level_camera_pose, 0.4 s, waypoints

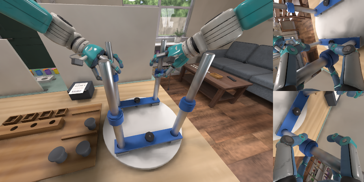R 95 155 391, -58 66 49, 10 -54 84, 63, tips 0 -41 123, 35 0 123, 0 35 123, -39 0 123. L -83 157 339, 76 65 -5, -50 53 -68, 60, tips 0 39 123, 35 0 123, 0 -35 123, -43 0 123. Base. Head -8 36. Camera 1172, 0 59 81, 100 0 0
R524539348442566549510446584063t500500500i500500500m500500500r500500500 L479539335576565495450553432060t500500500i500500500m500500500r500500500 B500500500 E500500

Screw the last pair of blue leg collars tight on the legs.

R523539347428565523477446581065t500502500i503500501m500503501r501500500 L479539336570565529484554417064i503500501m500496500r504500500
